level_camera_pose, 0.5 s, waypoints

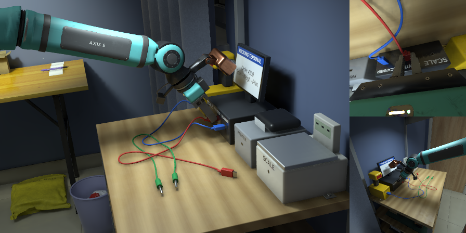R 65 463 1158, 50 85 12, -24 0 97, 17. Camera 1338, -3 37 93, 100 9 0
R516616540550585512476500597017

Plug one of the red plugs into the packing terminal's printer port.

R516616539551585512477500597034
